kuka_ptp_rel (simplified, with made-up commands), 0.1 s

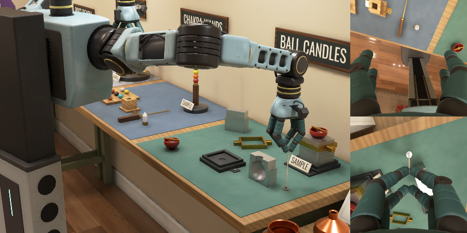R joints 42 107 -57 99 -80 74 25, 338 -560 123, 0 -1 -100, -87 50 0, 0, tips 19 -6 132, 19 9 132, -19 6 131, -19 -6 131. L joints 110 40 -85 113 -68 100 -15, 385 109 295, 0 0 -100, 0 -100 0, 112, tips 19 66 131, 19 -66 131, -19 -66 131, -19 66 131. Torso joints 704. Camera -776 -1222 643, 68 65 -33, 69 -73 -1

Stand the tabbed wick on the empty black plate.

R: PTP_REL {A1 0.15, A2 -0.68, A3 1.18, A4 -0.10, A5 -0.34, A6 1.31, A7 -0.57}
